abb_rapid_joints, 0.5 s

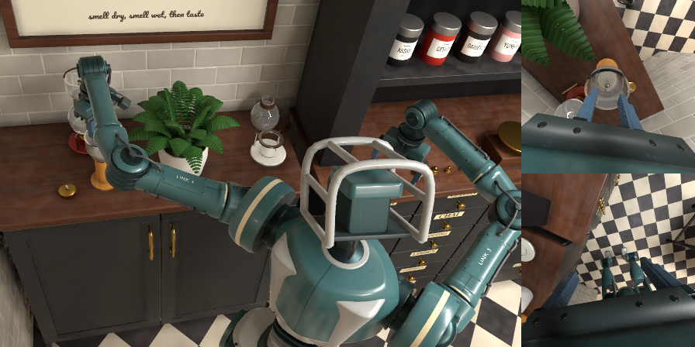R joints 117 7 -90 81 116 -97 76, 415 38 278, 0 0 -100, 0 -100 0, 110. L joints 64 128 -68 67 -77 98 -143, 36 745 215, -2 0 -100, -100 -7 2, 36. Torso joints 452. Base. Camera -652 -120 1315, 59 30 -75, 58 -80 14
T_ROB_R: MoveAbsJ [117.4,6.7,-90.0,81.1,116.4,-97.1,76.2], vmax, fine, tool0;
T_ROB_R: g_MoveTo 110.0;
T_ROB_L: MoveAbsJ [64.5,127.9,-67.8,66.8,-77.2,97.8,-143.4], vmax, fine, tool0;
T_ROB_L: g_MoveTo 36.4;
Set_torso [452.4];
Set_base [0.0,0.0,0.0];

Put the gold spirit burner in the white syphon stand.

T_ROB_L: MoveAbsJ [63.4,127.2,-67.7,56.0,-75.5,100.6,-121.8], vmax, fine, tool0;
Set_base [-0.3,0.0,0.0];
